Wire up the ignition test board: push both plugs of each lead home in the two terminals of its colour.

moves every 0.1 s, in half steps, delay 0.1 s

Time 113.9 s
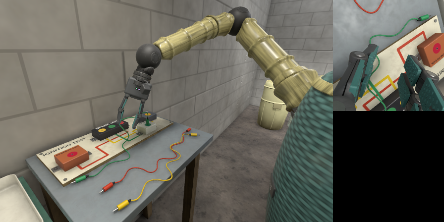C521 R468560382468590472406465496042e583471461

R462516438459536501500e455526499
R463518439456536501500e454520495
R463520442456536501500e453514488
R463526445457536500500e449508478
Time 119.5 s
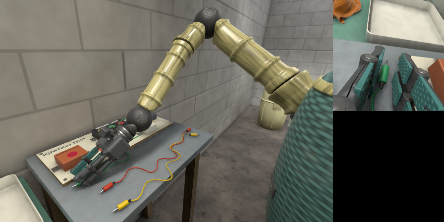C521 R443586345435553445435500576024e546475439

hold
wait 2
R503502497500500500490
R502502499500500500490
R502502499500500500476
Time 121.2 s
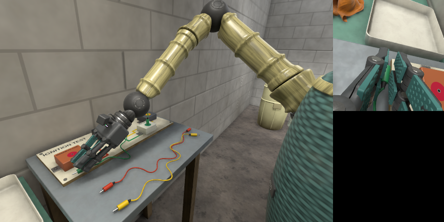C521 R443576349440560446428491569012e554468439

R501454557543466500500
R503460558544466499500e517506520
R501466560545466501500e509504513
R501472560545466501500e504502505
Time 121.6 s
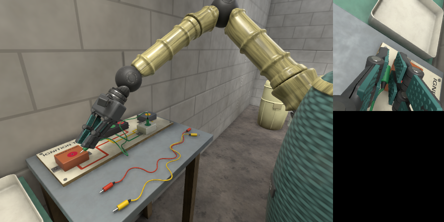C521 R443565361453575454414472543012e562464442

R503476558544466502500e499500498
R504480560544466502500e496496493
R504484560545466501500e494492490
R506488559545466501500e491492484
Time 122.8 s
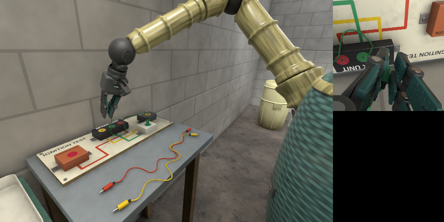C521 R446558401464593512421477443012e570452434

R506522540538472501500
R506522532531476499500
R503524521521484500500
R502526517511492501500
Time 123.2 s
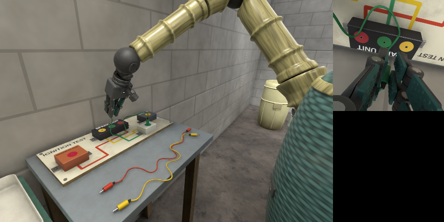C521 R447561410460587529436496423012e569449428

R501518507
hold
hold
hold
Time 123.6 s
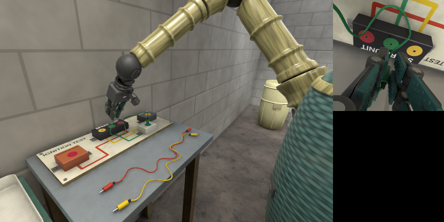C521 R447565413458585532439500421012e568448427

hold
R503514500e478518511
R504528499e471522509
R502534499e469520503
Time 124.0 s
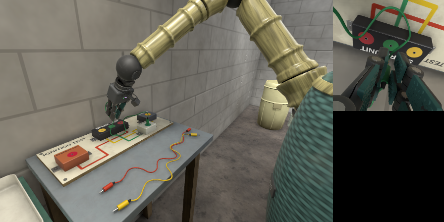C521 R447566413459585532439500421012e567449427

R503530497e472520501
R503522497
R503518497
R502514499
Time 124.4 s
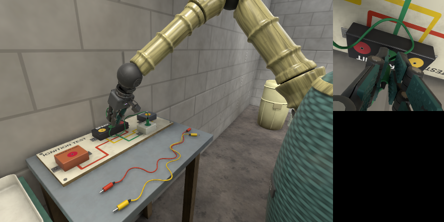C521 R447572413458585532439500421012e564451427

R502512499
R502512499
R502510499
R502510499
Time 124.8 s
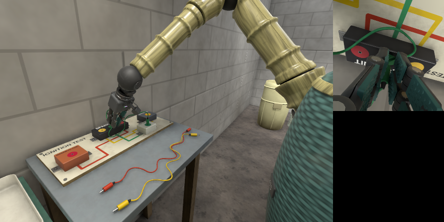C521 R447574412458585532439500421012e563451426

hold
hold
hold
R502502499495500494508
R502500499491500487500
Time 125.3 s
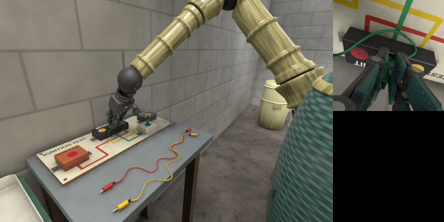C521 R447575412458585532439500421012e562451426

R502500499490500485500
R502500499490498488490
R503504497492498491500
R503508497
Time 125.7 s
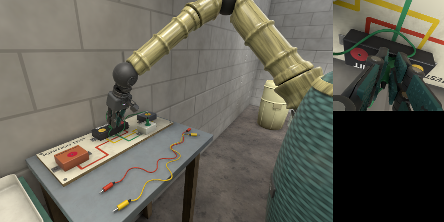C521 R447574413466590526439501421013e562455431

hold
R505508496499500498500
hold
hold
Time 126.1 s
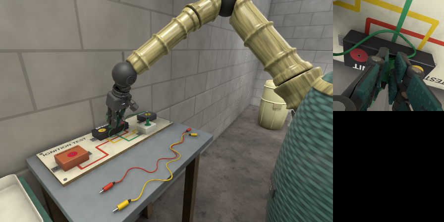C521 R447575413467591525439500421012e562456432

R503512497
R502518499497500497500
R502522499
R502528499496500495500
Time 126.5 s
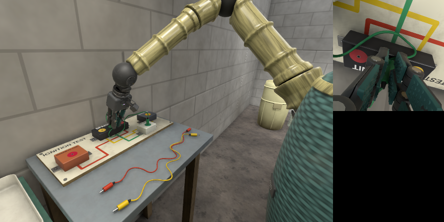C521 R447575413467591525439500421012e562456432

R500534500e470534518
R500538500495500494500e470538520
R500538500e470536518
Re472534516
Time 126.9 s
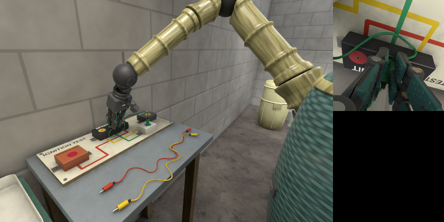C521 R447576413467591525439500421012e561456432

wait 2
R498538501
R498542501
R498544501
hold
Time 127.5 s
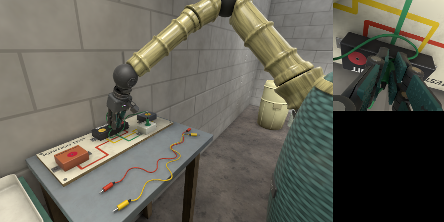C521 R447576412466591526439499421012e561456432

hold
R500548503492500491500
R500552503
hold
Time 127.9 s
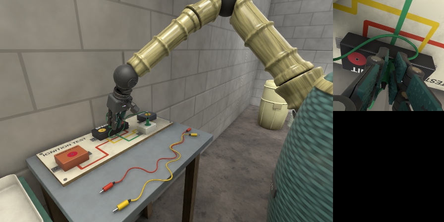C521 R447577412466590525439499421013e561456432

hold
hold
R501532502493498492500
R501516502495498494500
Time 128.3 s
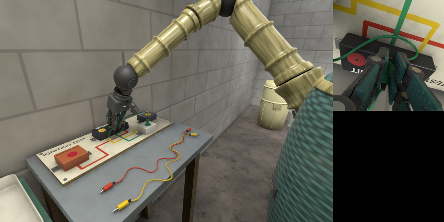C521 R447577412466590525439499421012e561456432

R501508502e486524520
R501502502e486522517
R503502500499502498500e484518512
hold
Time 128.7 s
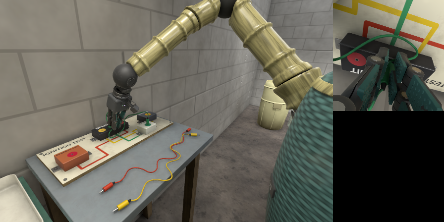C521 R447577413467592523440499420012e562457433

hold
hold
R501508502500500497500
R500512500
R500516500
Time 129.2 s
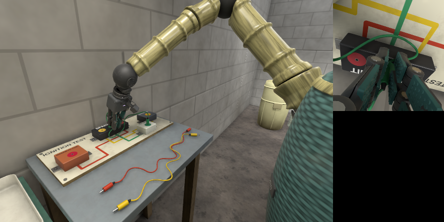C521 R447577413467591524439499421012e562457434

R501520502497500497500
hold
R501522502
hold
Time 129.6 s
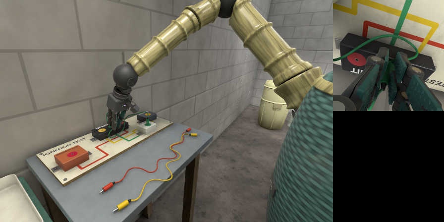C521 R447577413467591524439499421012e562457434

hold
R501510502
R503502500499500498500
R503500500
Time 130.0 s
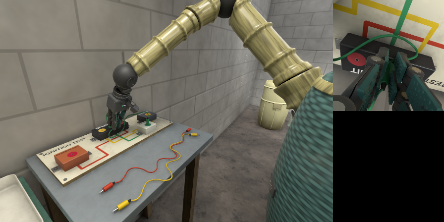C521 R447577413467591524439499421012e562457433

hold
hold
R502500499502500499522
hold
hold
